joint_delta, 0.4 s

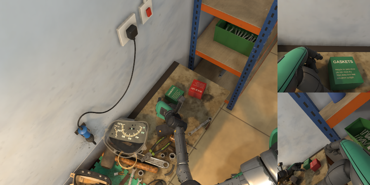R joints 27 17 -3 111 83 -68 23, 524 -51 254, -27 93 -25, 96 28 -1, 96, tips 15 -12 123, 21 106 124, 4 106 125, -13 107 122, -28 104 102. L joints -7 59 3 97 16 -23 109, 537 474 33, 53 -40 -75, -55 -84 5, 66, tips 15 8 124, 16 -102 125, 6 -43 74, -10 -40 66, -22 -39 60. Torso joints 75. Camera 7 550 1165, 47 5 -88, -12 -99 -12

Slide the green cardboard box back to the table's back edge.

L511538469468537550485499t500499500i500500500m500500500r500500500l500500500
